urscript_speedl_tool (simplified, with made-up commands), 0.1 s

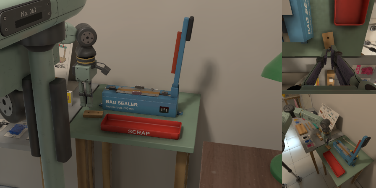R -179 585 1213, 0 100 0, -20 0 -98, 9. Base. Camera 642, 1 41 91, 100 -3 0

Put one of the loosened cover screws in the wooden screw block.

speedl(in_tool([-0.009, 0.003, 0.000, 0.00, 0.00, 0.00]), a=5)
rq_move(255)
set_base([0.000, 0.000, 0.00])
